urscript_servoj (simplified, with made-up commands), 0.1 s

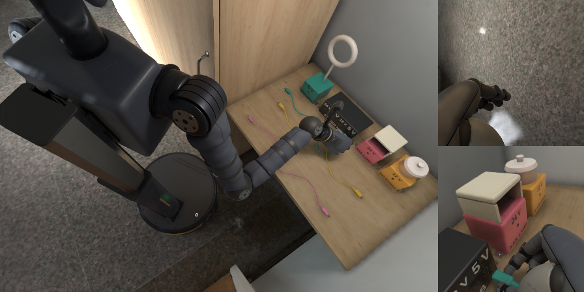R joints -12 23 35 104 -11 -64 104, 394 -653 887, 65 -24 -72, -34 -94 0, 3, tips 16 34 124, 16 59 126, 7 45 62, -10 43 56, -22 42 51. L joints -26 25 -32 103 -14 -96 77, 118 276 640, -63 11 -77, -56 -76 35, 96, tips 15 12 123, 21 -106 124, 4 -106 125, -13 -107 122, -28 -104 102. Torso joints 750. Base. Camera -152 -387 1648, 36 18 -92, 44 -90 0
right: servoj([-0.2159, 0.4065, 0.6051, 1.8080, -0.1854, -1.1119, 1.8164])
right: rq_move(247)
right: set_thumb([0.016, 0.034, 0.124])
right: set_index([0.016, 0.059, 0.126])
right: set_middle([0.007, 0.045, 0.062])
right: set_ring([-0.010, 0.043, 0.056])
right: set_little([-0.022, 0.042, 0.051])
left: servoj([-0.4578, 0.4345, -0.5585, 1.7957, -0.2438, -1.6838, 1.3389])
left: rq_move(0)
left: set_thumb([0.015, 0.012, 0.123])
left: set_index([0.021, -0.106, 0.124])
left: set_middle([0.004, -0.106, 0.125])
left: set_ring([-0.013, -0.107, 0.122])
left: set_little([-0.028, -0.104, 0.102])
set_torso([0.750])
set_base([0.000, 0.000, 0.0000])

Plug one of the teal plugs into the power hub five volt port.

right: servoj([-0.2119, 0.4028, 0.6055, 1.8029, -0.1935, -1.1057, 1.8230])
right: rq_move(255)
right: set_thumb([0.018, 0.042, 0.122])
right: set_index([0.017, 0.051, 0.123])
right: set_ring([-0.010, 0.043, 0.055])
right: set_little([-0.021, 0.041, 0.052])
set_base([0.000, 0.000, 0.0003])
